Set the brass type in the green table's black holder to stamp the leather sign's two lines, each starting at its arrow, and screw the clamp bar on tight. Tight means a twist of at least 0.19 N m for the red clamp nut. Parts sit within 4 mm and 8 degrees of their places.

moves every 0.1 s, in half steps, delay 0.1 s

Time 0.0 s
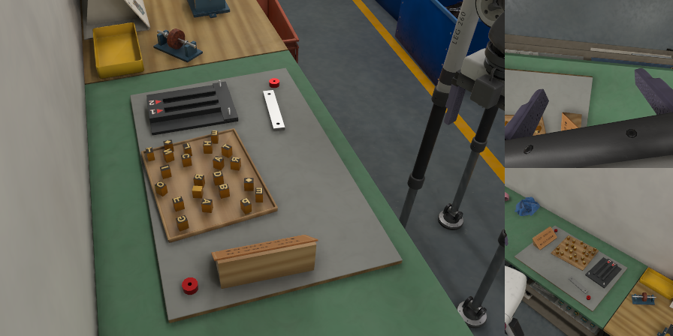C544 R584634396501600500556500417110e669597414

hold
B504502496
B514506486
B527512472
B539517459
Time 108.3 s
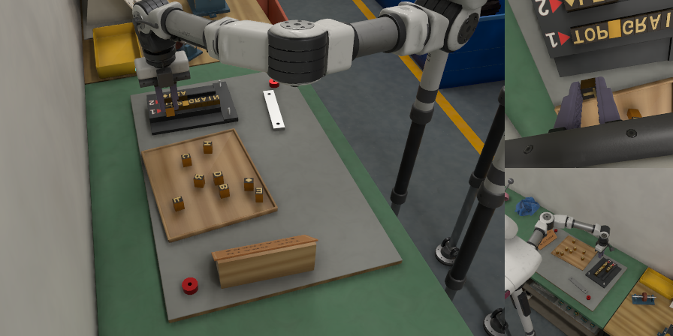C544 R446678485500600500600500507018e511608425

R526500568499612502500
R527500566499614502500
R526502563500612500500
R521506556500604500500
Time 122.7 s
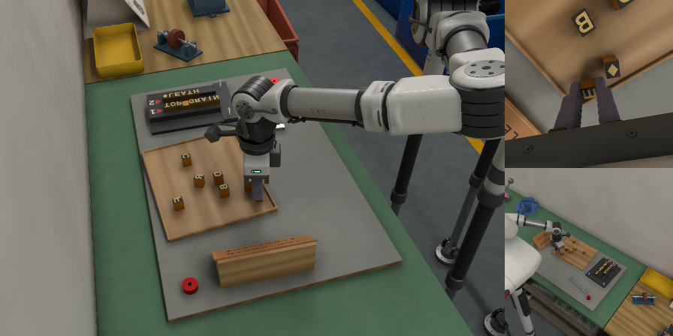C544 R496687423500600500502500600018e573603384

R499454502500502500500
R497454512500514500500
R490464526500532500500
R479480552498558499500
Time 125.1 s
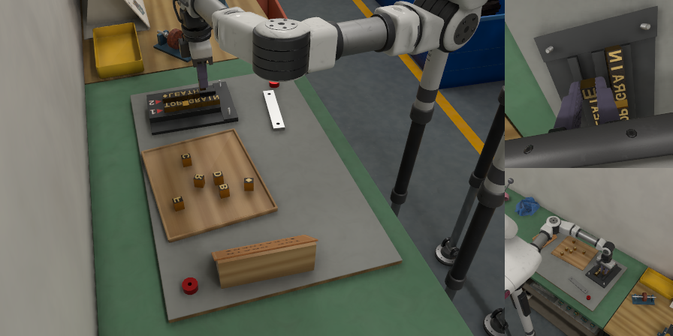C544 R462680510500600500522500403018e506611432

R502514501
R504526501
R502530501
R498526499
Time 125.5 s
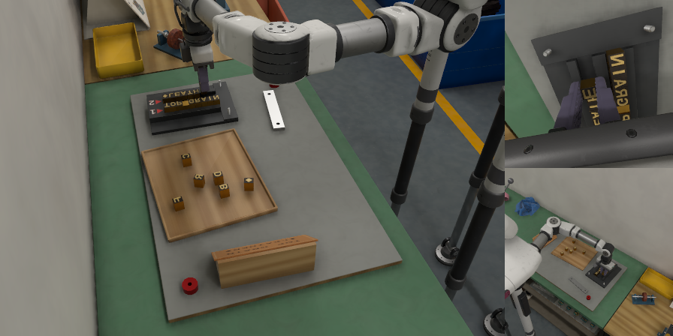C544 R463684510501600500523500403018e506613432

R496520499
R496514499
R498508499
hold
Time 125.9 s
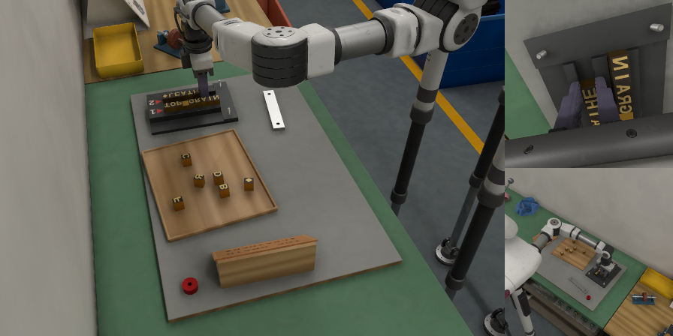C544 R462687510500600500523500403018e506615432

hold
R501502498500500500510
hold
hold
R500500500
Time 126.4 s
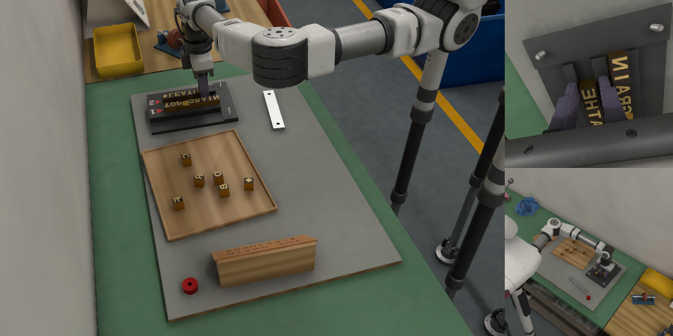C544 R462688510500600500523500403028e506615432

R499496502
R499490502
R500482500
R501470496
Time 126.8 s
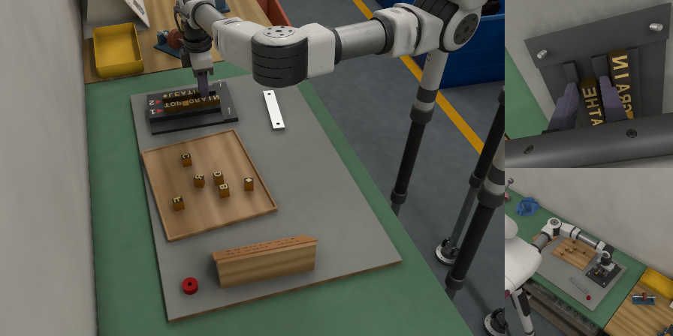C544 R462686510500600500523500403028e506614432

R501470484500492500500
R500480465500482500500
R501492438500470500500
R503498409500460500500
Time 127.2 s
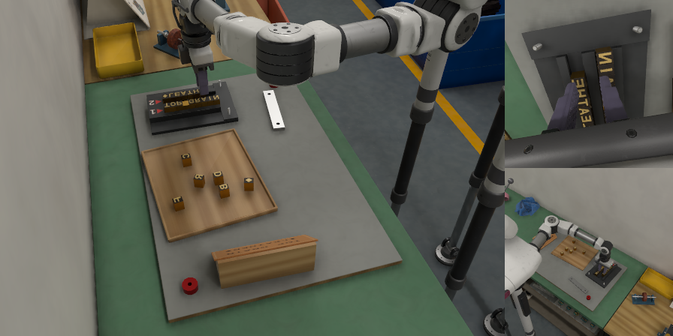C544 R462681502500600500535500406028e509611426

R504500385500452500500
R503500372500450500500
R502500368500450500500
R502500368500450500500e567502432
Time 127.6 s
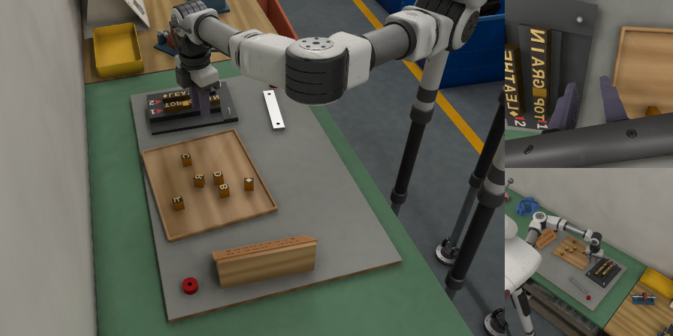C544 R463681476500600500566501425028e523609409

R504500368501450498500
R504500368501450498500
R503502374498450499500
R502506384498452499500
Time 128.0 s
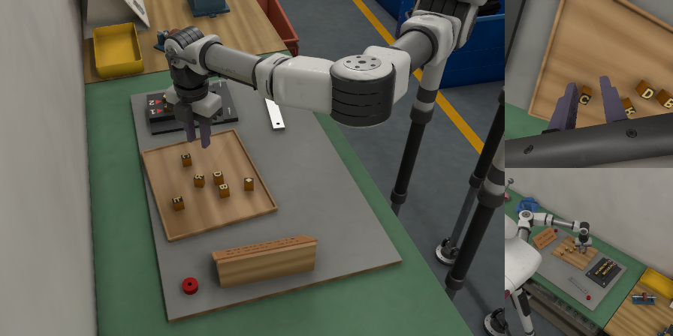C544 R464681448500600500589500454028e537610397

R500508404500458500500
R502510434500470500500
R502510463498482499500
R500506485498492499500
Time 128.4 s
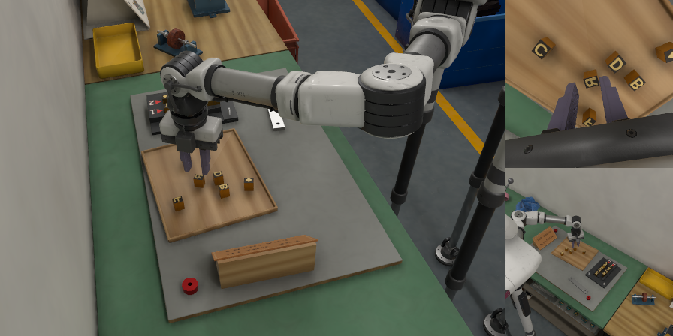C544 R465683433500600500597500477028e544610393

hold
hold
hold
R500512500
R502524501500498500496
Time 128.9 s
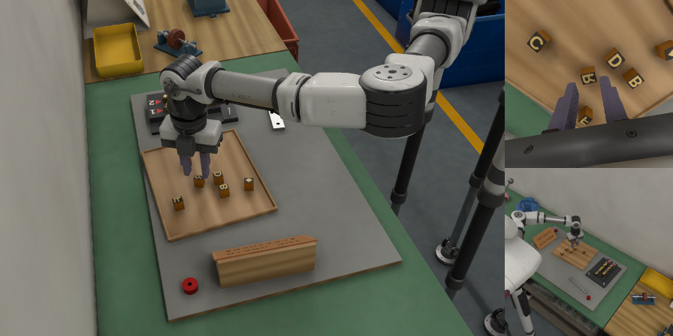C544 R465684432500600500597500478028e544611393

R501528502
R499522502
R500514500
hold
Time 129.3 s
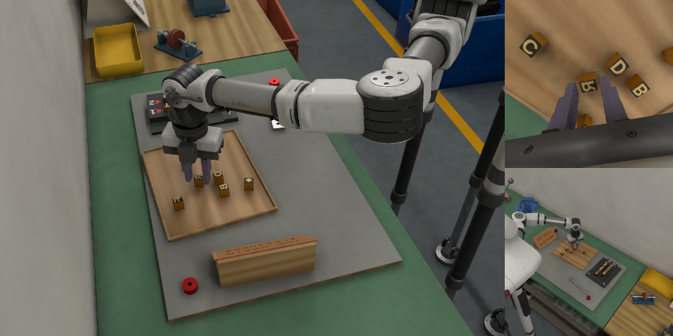C544 R465689433500600500598500479024e543613393

hold
R500500500500500500476
hold
hold
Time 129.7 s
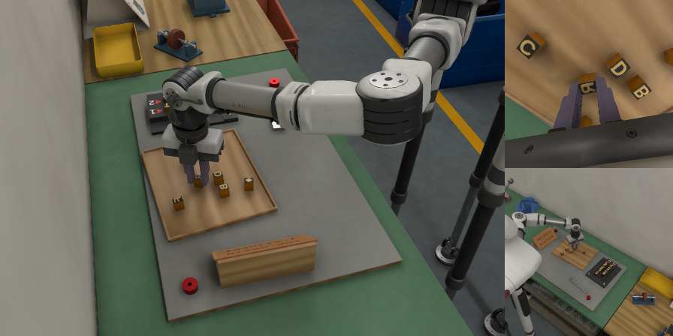C544 R465689433500600500598500479018e543613393

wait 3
R500492500
R500482500
R500466500
R501452502500498500500
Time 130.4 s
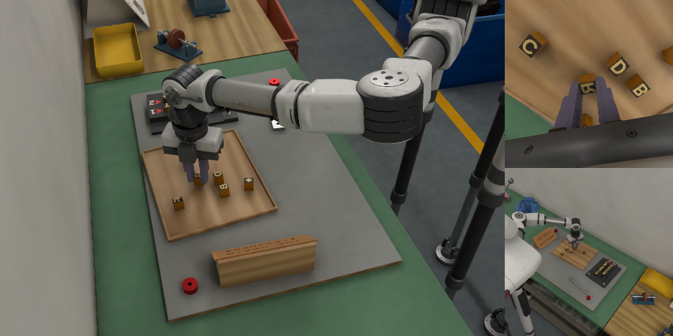C544 R465687433500600500598500479018e544611393

R501454513500488500500
R501466527500474500500
R501482554500454500500
R502492580502436501500
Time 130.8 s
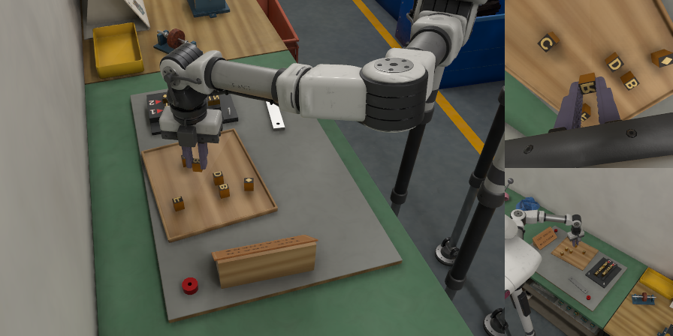C544 R465678437500600500600500492018e542606394

R502500602502426501500
R503500613501420498500
R503500619501420498500
R503500619502418501500
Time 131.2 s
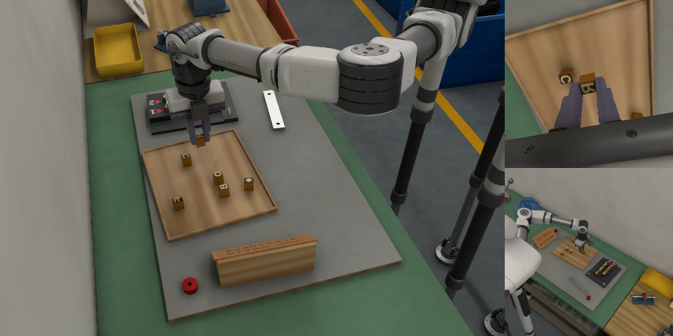C544 R465678459500600500589500546018e531603403

R504500618502418501500e440496556
R504500618500418500500e439500562
R502500619501418498500e439496570
R502500617502418501500
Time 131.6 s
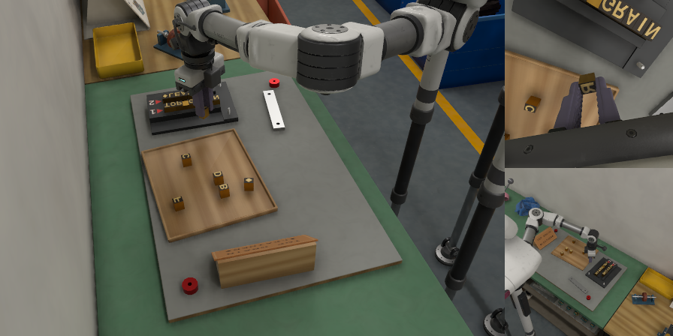C544 R466678484500600499547500588018e518602416

R502502609502420501500
R502504596502426501500
R503508570501440498500
R502508544500458500500
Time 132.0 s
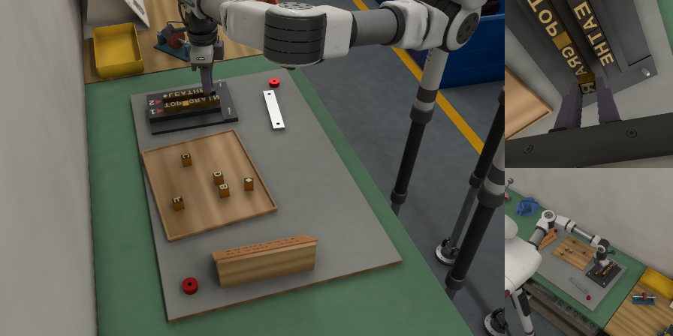C544 R466679507500600500493500600018e509601431

R500506523500476500500
hold
hold
hold
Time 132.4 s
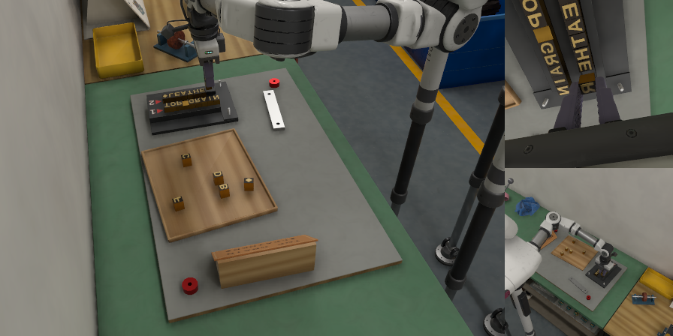C544 R466680511500600500478500598018e507601433

R500514500
R500526500
R500530500
R498526499
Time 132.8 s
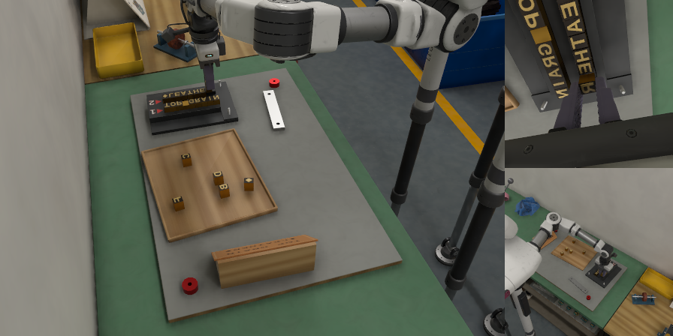C544 R466684511500600500478500598018e507603433

R496520499
R496516499
R498508499
hold
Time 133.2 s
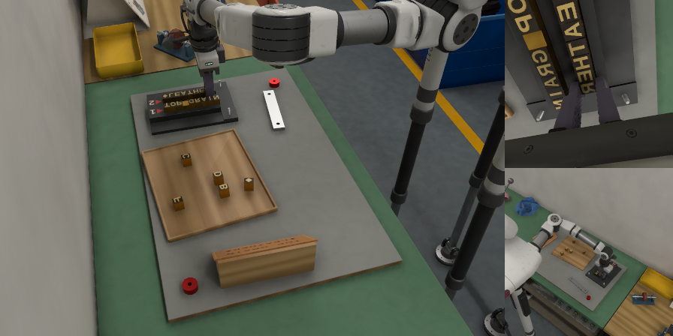C544 R466687511500600500478500598018e506605434

hold
R500504500500500500510
hold
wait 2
R500500500
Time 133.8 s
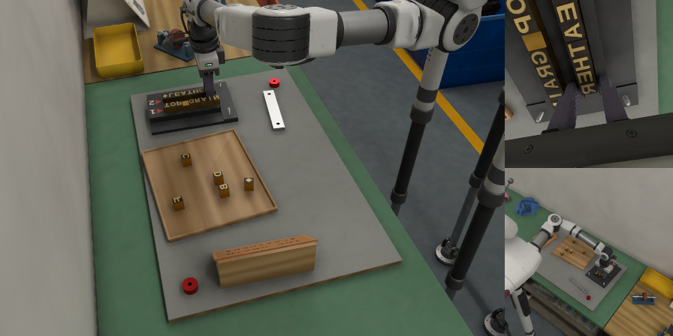C544 R466688511500600500478500598028e506605434

hold
R500496500
R500492500
R501482498500498500500
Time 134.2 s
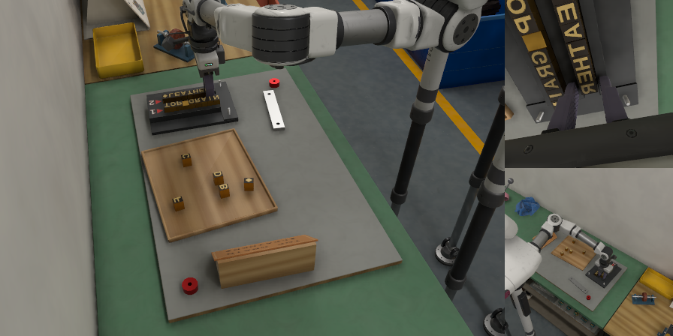C544 R466687511500600500478500598028e506605434

R501470496
R504470487500492500500
R509480469500482500500
R518490445500470500500
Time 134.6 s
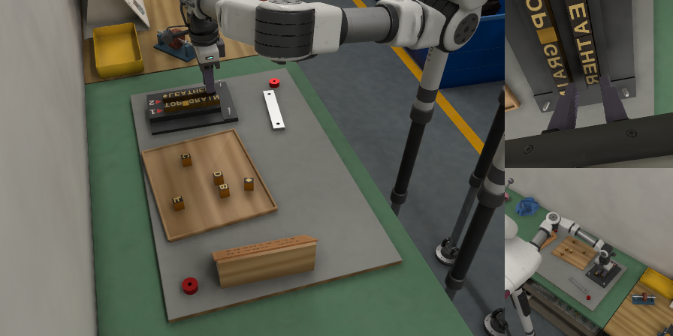C544 R466682507500600500471500596028e508601431

R527496420500458500500
R530500401500452500500
R534500389501450498500
R537500386501450498500
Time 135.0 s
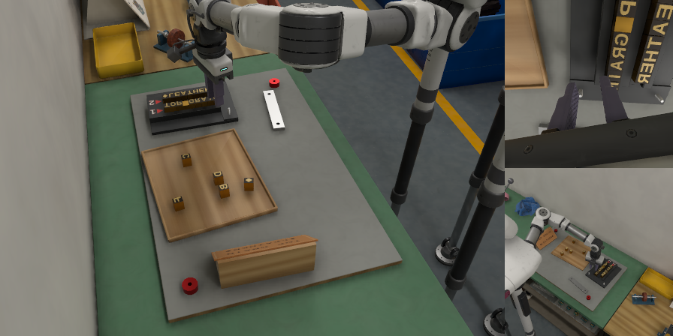C544 R473681487500600500441500581028e520597415

R537500386500450500500
R537502386500450500500e586488431
R535500385500450500500e588490438
R535500385501450498500
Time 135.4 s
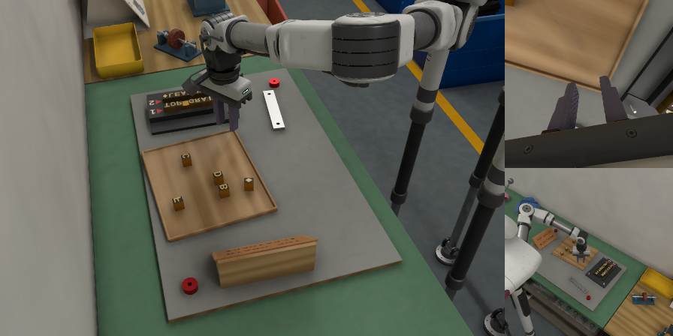C544 R481681463499600500415499553028e539594399

R537500384499450498500
R536504390498450499500
R533506399500452500500
R525508418500460500500
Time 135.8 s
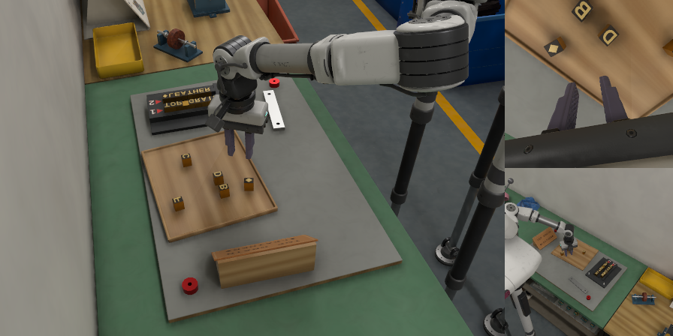C544 R489682439500600500402500519028e558591391

R516510442500470500500
R509510469498480499500
R504506487
hold
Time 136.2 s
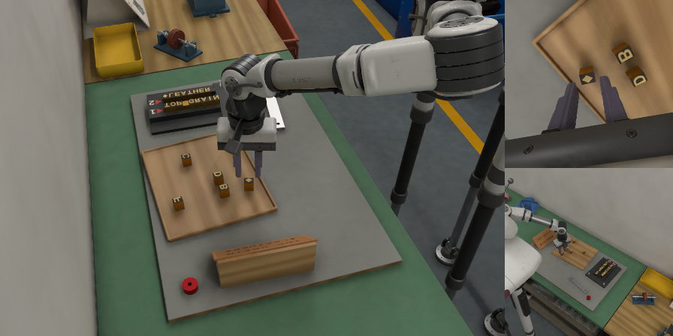C544 R491683431500600500400500503028e564591389

R500500500500500500500
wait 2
R500512500
R500524500500500500496
R500528500
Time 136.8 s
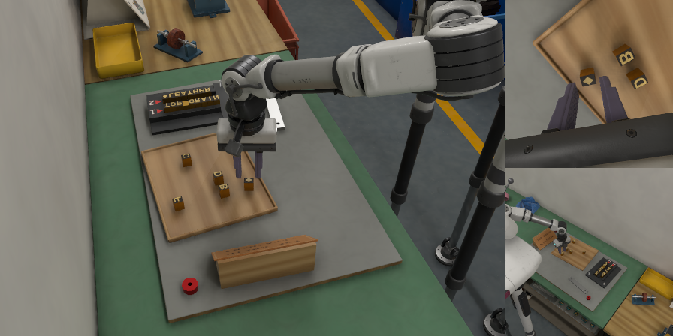C544 R491685431500600500400500503028e563592389

R500522500
R500512500
hold
hold
